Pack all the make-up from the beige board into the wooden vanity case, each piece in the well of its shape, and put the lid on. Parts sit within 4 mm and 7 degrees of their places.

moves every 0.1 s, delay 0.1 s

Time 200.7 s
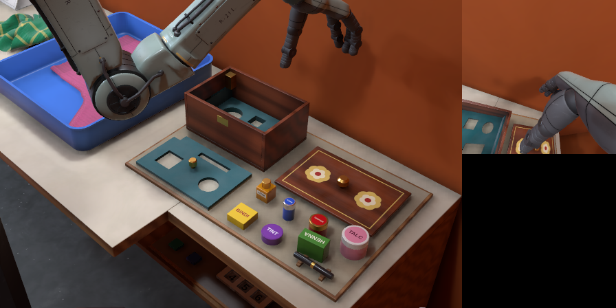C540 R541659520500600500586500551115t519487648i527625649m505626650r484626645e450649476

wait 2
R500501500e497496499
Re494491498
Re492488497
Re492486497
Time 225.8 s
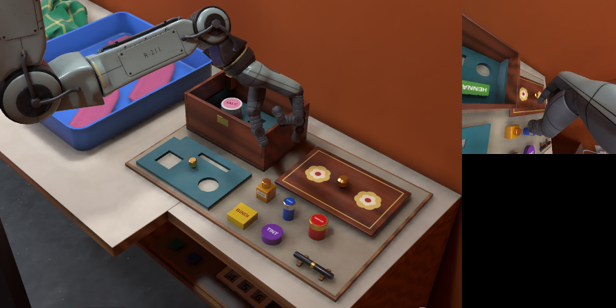C540 R524692493511591461597499523029t519523649i520589650m508552590r487549580e416640461

R510506474500483498500
R509506475500485498500
R508505477500486497500
R507505480500487497500
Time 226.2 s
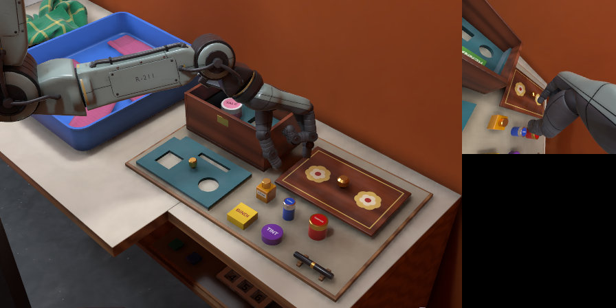C540 R529695480523591466587496549029t519523649i520589650m508552590r487549580e408639463

R507505481500488497500
R507504481500488497500
R507503481500488496500
R507504481500488496500
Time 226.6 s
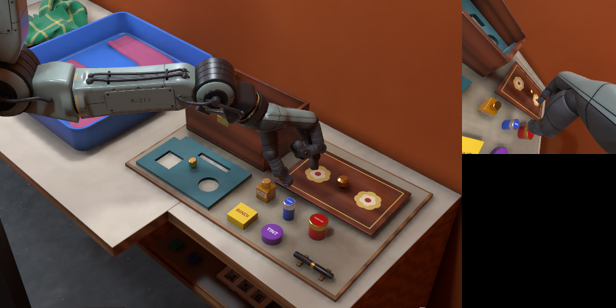C540 R533697472534590471576492564029t519523649i520589650m508552590r487549580e407639466

R507504481500488497500
R507505480500488497500
R508505479500487496500
R509508478501485496500
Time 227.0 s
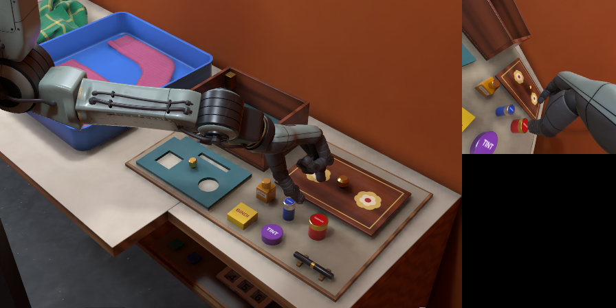C540 R536699465542588478564488576029t519523649i520589650m508552590r487549580e411639469

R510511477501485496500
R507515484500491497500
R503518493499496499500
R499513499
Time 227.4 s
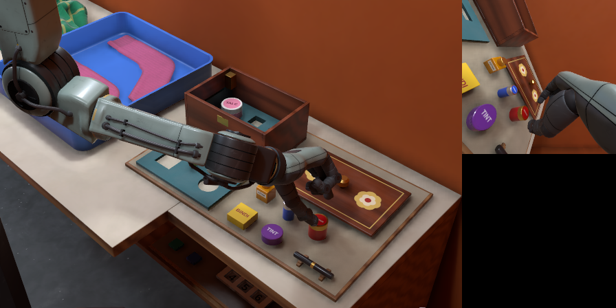C540 R540705457550586487549484586029t519523649i520589650m508552590r487549580e422640467

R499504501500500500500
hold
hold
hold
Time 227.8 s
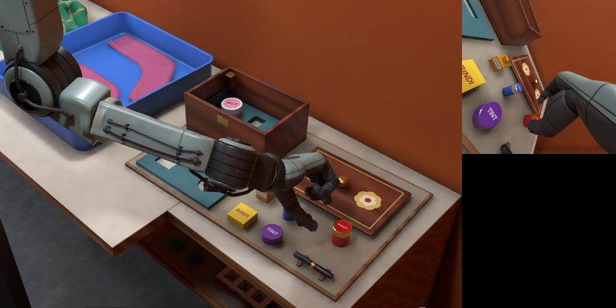C540 R539706457550586487549484586029t519523649i520589650m508552590r487549580e422640467

hold
R507493497500498500500
R515488494500497500500
R525491489500495500500
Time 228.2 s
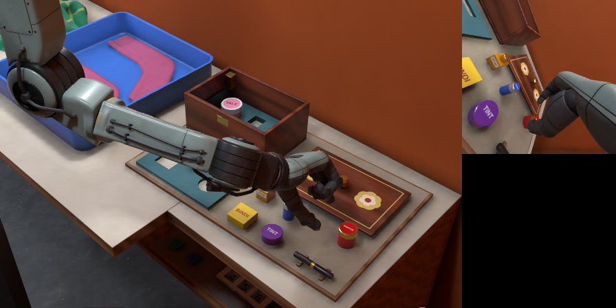C540 R542704456551585488547484587029t519523649i520589650m508552590r487549580e423640466

R531498486500493500500
R524505489500494500500
R512511495
R503508499
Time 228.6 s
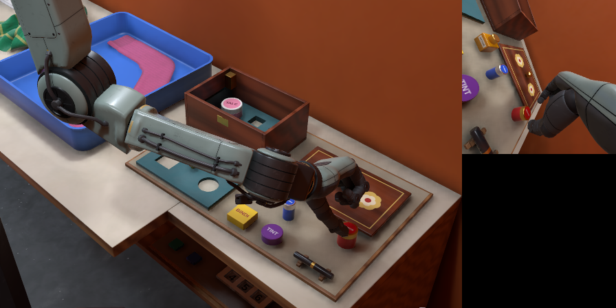C540 R552705451551586492540484590029t519523649i520589650m508552590r487549580e437639460

hold
R499500500500500500500
hold
hold
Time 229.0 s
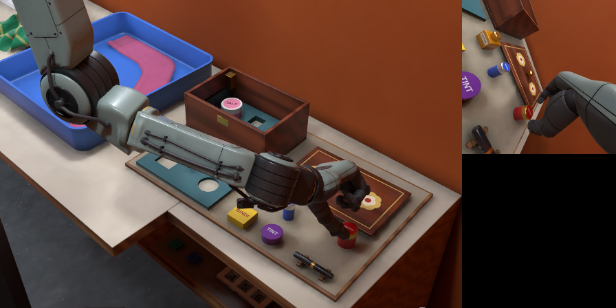C540 R553706451551585492540484590029t519523649i520589650m508552590r487549580e439639459

hold
hold
hold
hold
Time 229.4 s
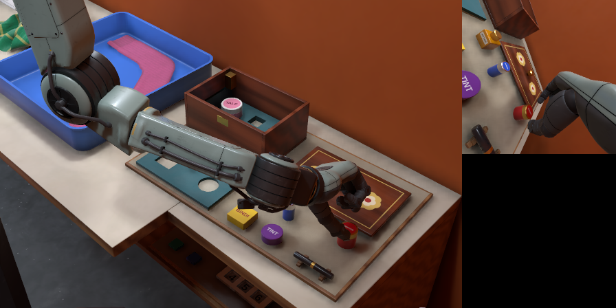C540 R553706451551585492540484590029t519523649i520589650m508552590r487549580e439639459

R500508501
R500515501
R500516501499500500500
R500513501t500502500i500498500
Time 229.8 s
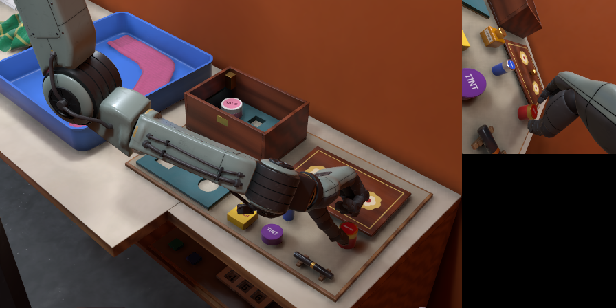C540 R553710452551586492540484590029t519523649i520589650m508552590r487549580e440639459

R499508500t500505500i500494500
R499504500
R500502500t500505500i500494500
Rt500504500i501494500
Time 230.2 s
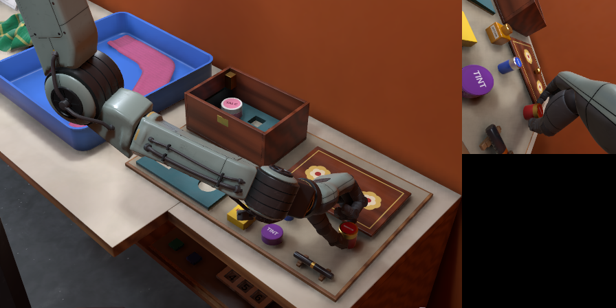C540 R553714452551585492540485591022t520527649i520584650m508552590r487549580e441638459

Rt500504500i501494500
Rt500501499i500497499r500500499
Rt500505498i500494498m500500498r500500498
R500498500t501510498i501491498m500499496r500500496
R500490500t501511498i501491498
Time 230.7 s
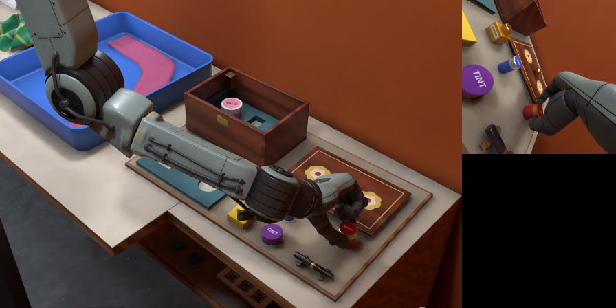C540 R553714452551585492540485591019t520528648i520580650m508552590r487549579e441638459

R500482500t501511498m500500496r500500496
R500480500m500500496r500500497
R500483500m500500496r500500497
R500491500m500500496r500501497
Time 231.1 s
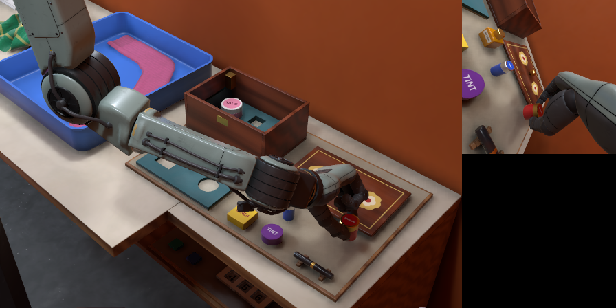C540 R553707452551585492540485590017t520530648i520580650m508552584r487549574e439639460

R500497500
Ri502490498m500500496r500501497
hold
Rm500501497r500501497
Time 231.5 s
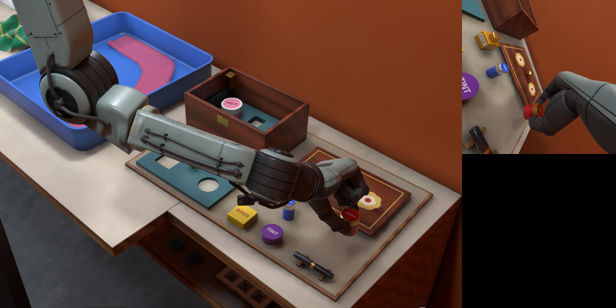C540 R553705452551585492540485591017t520530648i520580650m508552580r487550571e438639460

hold
R500498500
R500487500i501491498m500501499r500501499
R499475502500499500500
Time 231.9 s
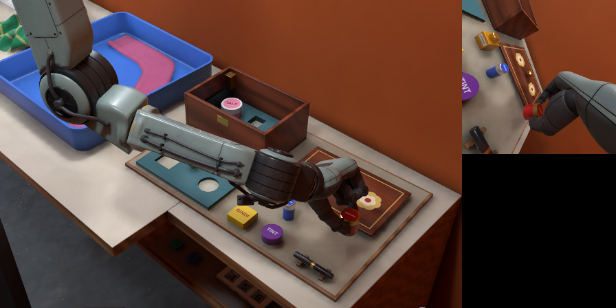C540 R553704452551585492540485591018t520529648i521580650m508553577r487551568e438639460

R496467511500498500500
R492466522500496500500
R487476534500493500500
R484488543500491500500
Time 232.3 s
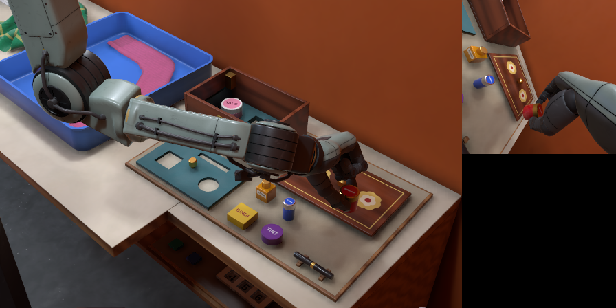C540 R550690459552585494535485592018t520530648i521580650m508554576r487552567e432640463

R483495546500491500500
R482496546500491500500
R482496547500491500500
R482496547501491500500
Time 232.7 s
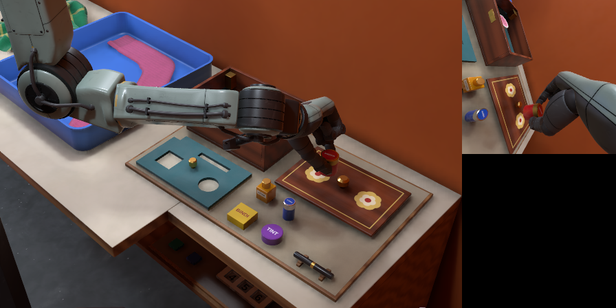C540 R543688477552585499524486596018t520530648i521580650m508554576r487552567e427640466

R482496546501490500500
R482496546501490500500
R483496546501491500500
R483496547500491500500
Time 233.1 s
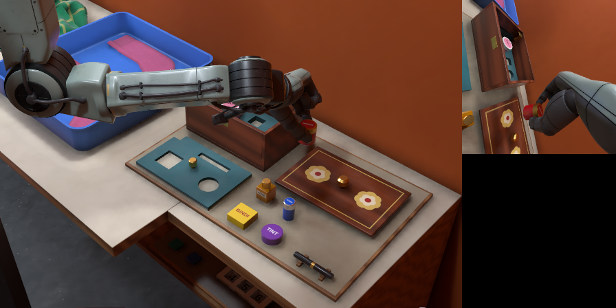C540 R535686498551586506511486598018t520530648i521580650m508554576r487552567e421640466

R483496547500490500500
R483497546501491500500
R484503543501492500500
R486511537501492500500
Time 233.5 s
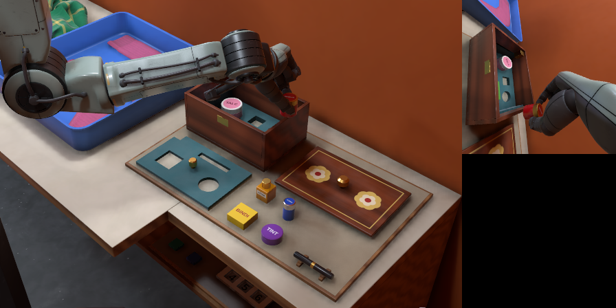C540 R527684519550586512498487599018t520530648i521580650m508554576r487552567e419640465

R491521525501494500500
R496530513t502511498
R499534504
R500533501501499500500
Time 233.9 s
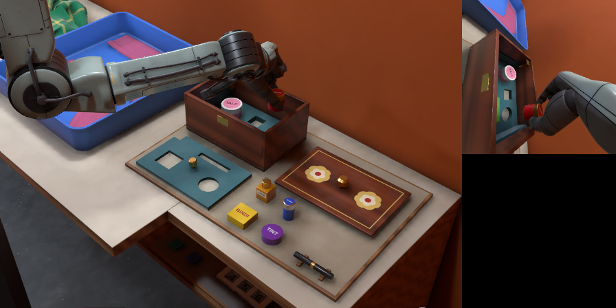C540 R523693531549586516490487599018t520530648i521580650m508554576r487552567e421640465

R500528500
R500522500
R500513499
hold
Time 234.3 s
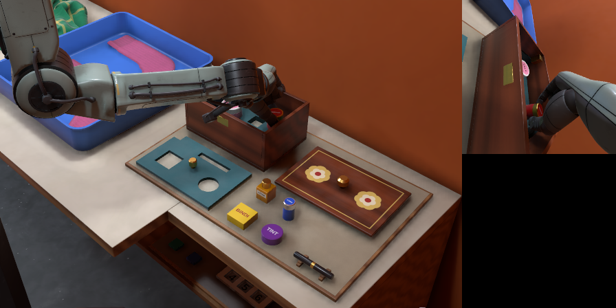C540 R523705531549586517489486598018t521530648i521580650m508554576r487552567e423640466

hold
hold
hold
R500502501
R501504502
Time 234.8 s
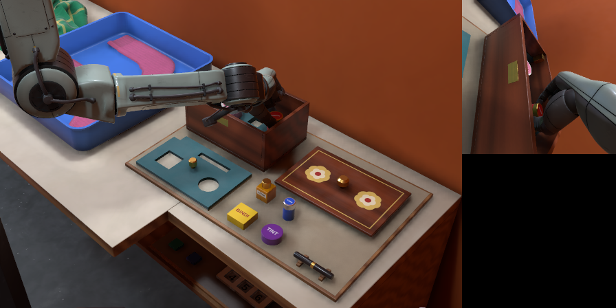C540 R523706531549586517489486598018t521530648i521580650m508554576r487552567e423640466

R501506501
R500508500
R500509500
R500508500
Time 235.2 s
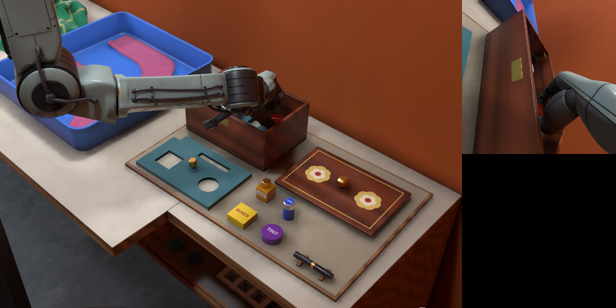C540 R523709531549586517489486598018t521530648i521580650m508554576r487552567e424640466

hold
hold
hold
R499501500t500505499i500495499
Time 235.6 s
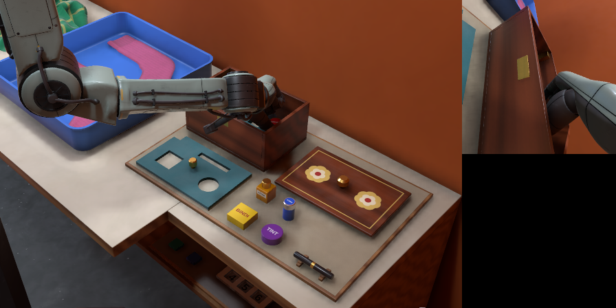C540 R523711531549586517489486598018t521530648i521580650m508554576r487552567e424640466

Rt501500500i500499500
Rt500499500i500501500
hold
Rt500499500i500501500
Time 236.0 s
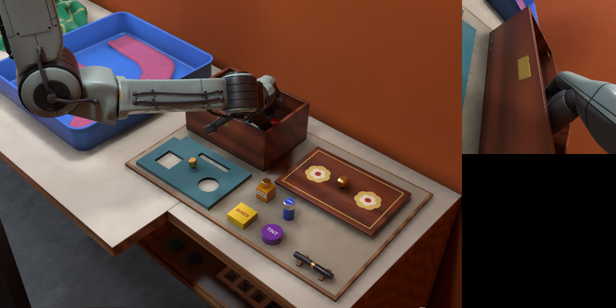C540 R523712531549586517489486598021t521528649i520582650m508554576r487552567e424640466

Rt500499500i500501500
Rt500496500i500504500
Rt500495500i500503500
Rt500497500
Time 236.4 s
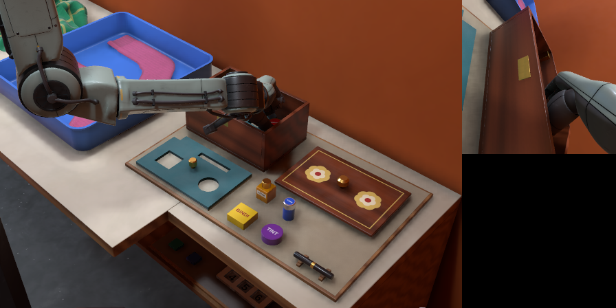C540 R523712531549586517489486598024t520526649i520584650m508554576r487552567e424640466

R500498500
R500486500
R500471500t499502500i499498500m500499514r500497512
R500458500
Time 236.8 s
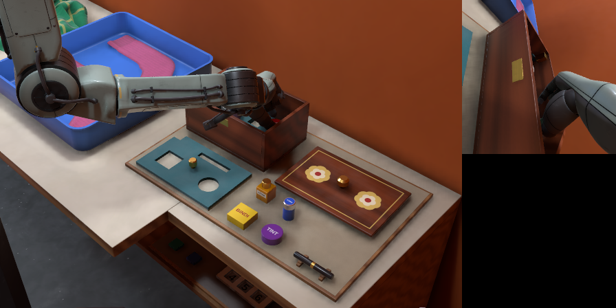C540 R523705531549585517489486598025t520524649i520585650m508553579r487550570e423640466

R501452497500501500500t499506500i500494499m500500509r500498508
R502454487500504501500t500501500i500499500m499500503r500500503
R502463474499508503500
R503482461498512504500t500501500
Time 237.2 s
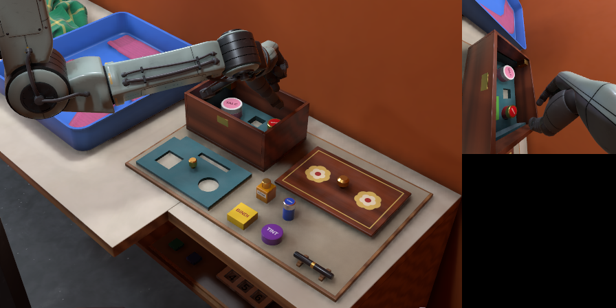C540 R523686525548586514495487599021t519527649i520582650m508552590r487548580e419640465

R504499452497514505500
R504508448497515505500
R504510449497515505500
R504511448497515505500
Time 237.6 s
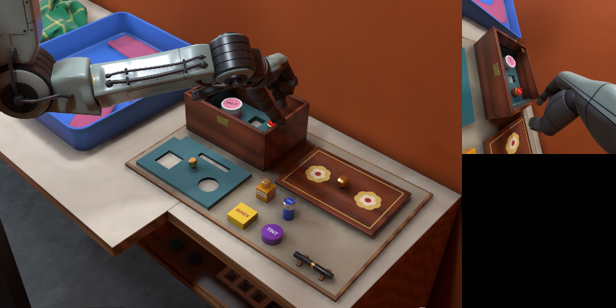C540 R524686506544590503515490598020t520529649i520583650m508552590r487548580e414640465

R504512448497515505500
R505512448497515505500
R505512449496515505500
R504519455496514505500
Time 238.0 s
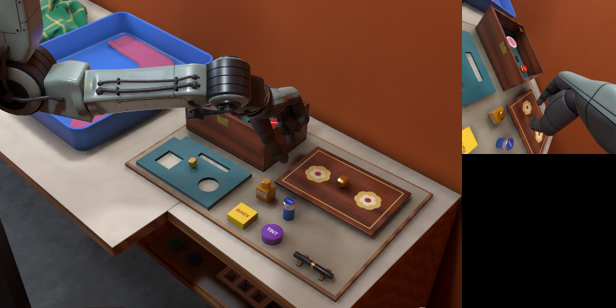C540 R526692480535593489539496592019t520529649i520583650m508552590r487548580e413640468

R503526463497511504500
R502527478498507502500
R501524491
R500515497499501500500
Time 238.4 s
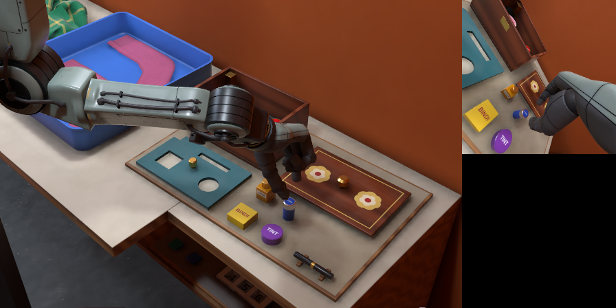C540 R527702469530594484549499587019t520529649i520583650m508552590r487548580e415640468

hold
hold
hold
hold
R500508500
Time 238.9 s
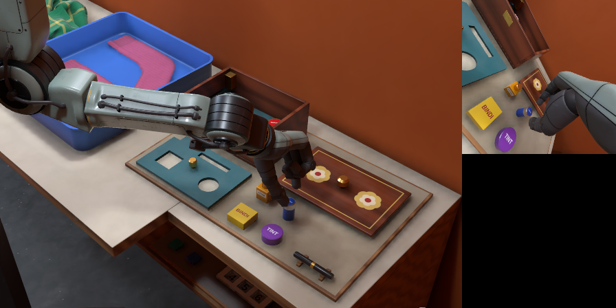C540 R527704469530594483549500587019t520529649i520583650m508552590r487548580e415640468

R500515501
R500516501500500501500
R500513500t500501500i500497500
R500508500t500505500i501493500
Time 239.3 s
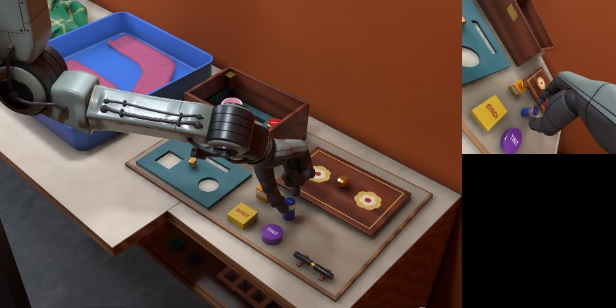C540 R527710469529594483549500587019t520529649i520583650m508552590r487548580e416640468

R500504500
Rt500504500i501493500
R500501500t500504500i501494500
Rt500504500i501493500
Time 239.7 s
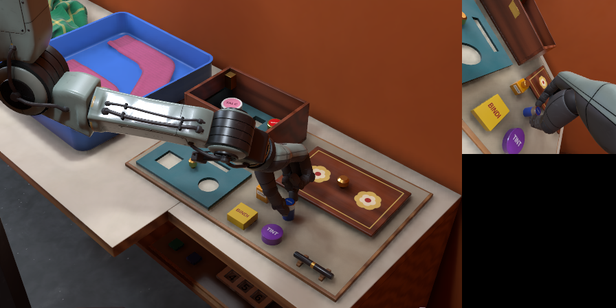C540 R527711469529594483549500587011t520534649i521575651m508552590r487548580e417640468

Rt500502500i500496499m500500499
Rt500506498i500493497m500500497r500500498
R499499500499500500500t501510497i501490496m501500496r500500496
R500491500m501500496
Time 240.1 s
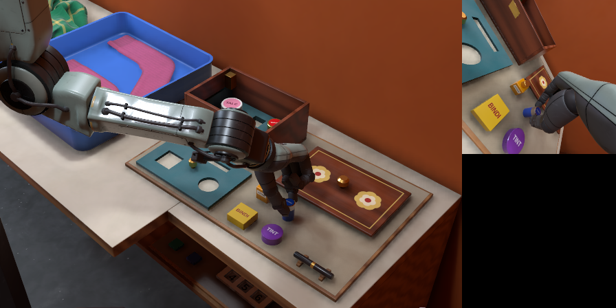C540 R527712469529594483549500587009t519534649i521572650m508552588r487549579e417640468

R500482500t501511497i501490497m500500496r500500496
R500480500m500500496r500500497
R500483500m500500496r500500497
R501490500m500500496r500501497
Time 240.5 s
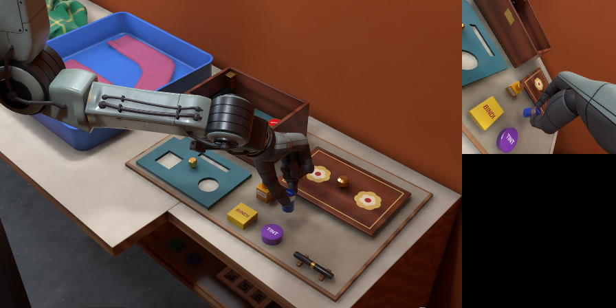C540 R527704469530594482549501587009t519535648i521572650m508552583r487549574e416640468

hold
Rt502510498m500500496r500501497
R500500500
Rm500501497r500501497
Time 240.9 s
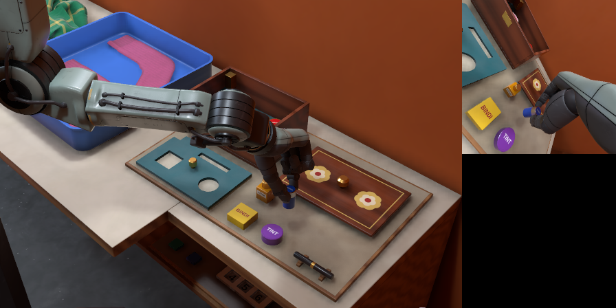C540 R527703469529594482549501587009t519534648i521572650m508553578r487550570e416640468

hold
R500497500
R500486501t501511497m500501499r500501499
R499474503500501500500
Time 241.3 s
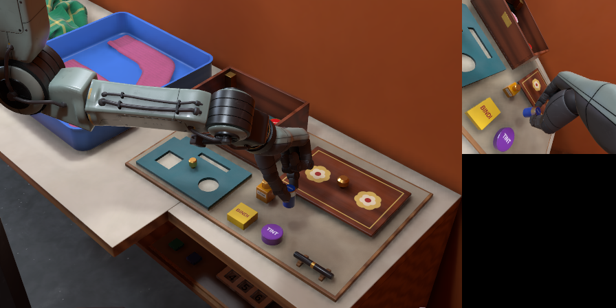C540 R527700469529594482549501587010t520534648i521572650m508554576r487551568e415640468

R496464510499505501500
R492460519498509503500
R489468526498512504500
R489480530498513504500
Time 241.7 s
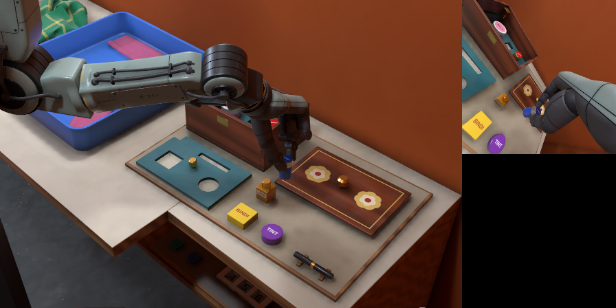C540 R524685476524594477560505580010t519535648i521572650m508554575r487551567e411639467

R489489531498514504500
R489494531498514504500
R488497532498514503500
R488498532498514502500
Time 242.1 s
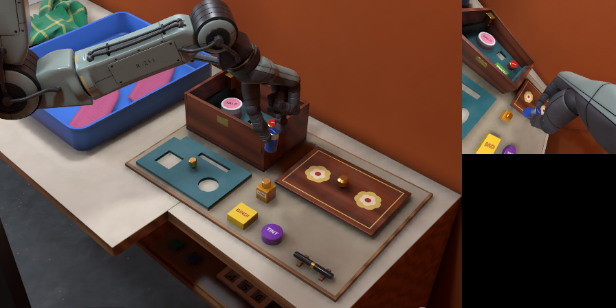C540 R518681490512594469575512565010t519535648i521572650m508554575r487551567e410639462

R488498532499514502500
R488497532500515501500
R487498533500516500500
R486498534500516499500
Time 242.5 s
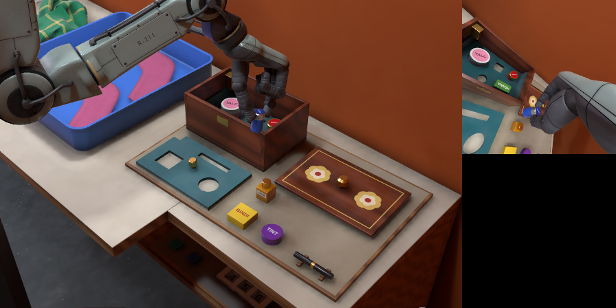C540 R513680502505594466586514548010t519535648i521572650m508554575r487551567e413640461

R485497536501516497500
R484498536501517496500
R485500535501517496500
R486505534501516496500
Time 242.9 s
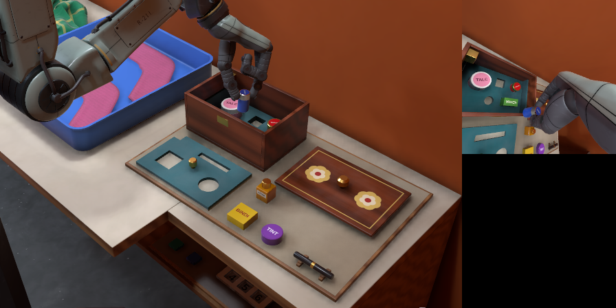C540 R505679520501594465597507522010t519535648i521572650m508554575r487551567e422640465

R487513532501515496500
R489521526501512497500
R492529519501509498500
R495533511501505499500
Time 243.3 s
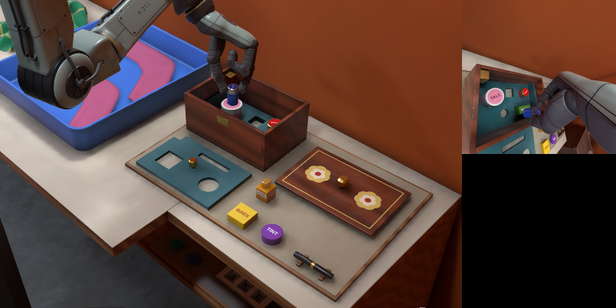C540 R500689532499594466600502503010t519535648i521572650m508554575r487551567e427640472

R498534504500502499500
R499531501
R500526500501500500500
R500518500
